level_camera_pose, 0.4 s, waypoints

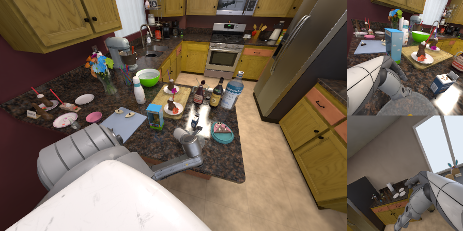R 553 33 -69, 46 41 78, 88 -13 -46, 104, tips 9 -10 133, 25 112 135, 7 113 135, -11 113 131. L 71 616 458, 36 74 56, 84 0 -54, 10, tips 15 -32 135, 17 -70 135, 7 -47 80, -11 -43 71. Base. Head 43 45. Camera 701, 0 71 70, 100 0 0
R638508233546541578588487454104t500500500i500500500m500500500r500500500 L518654365536574556584500446010t500500500i500500500m500500500r500500500 B500500500 E500500

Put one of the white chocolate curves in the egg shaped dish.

R638508233546542578588487454104 L480654364538577551581500441010
